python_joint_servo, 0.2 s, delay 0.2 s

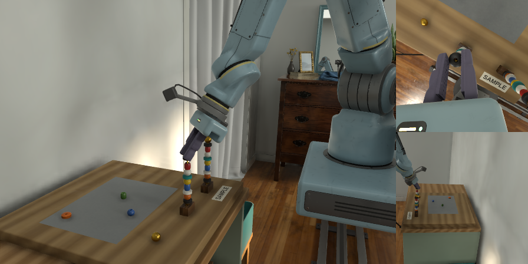R joints -64 30 -31 138 -31 -26 -131, 408 276 922, 42 34 -84, 63 -78 0, 18. Torso joints 530. Base. Camera 135 881 1144, 36 -89 -26, -92 -38 1
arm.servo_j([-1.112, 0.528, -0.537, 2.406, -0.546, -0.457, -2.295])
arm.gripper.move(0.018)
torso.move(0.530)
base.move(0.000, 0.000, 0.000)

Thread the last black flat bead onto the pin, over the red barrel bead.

arm.servo_j([-1.115, 0.548, -0.542, 2.409, -0.525, -0.481, -2.297])
arm.gripper.move(0.033)
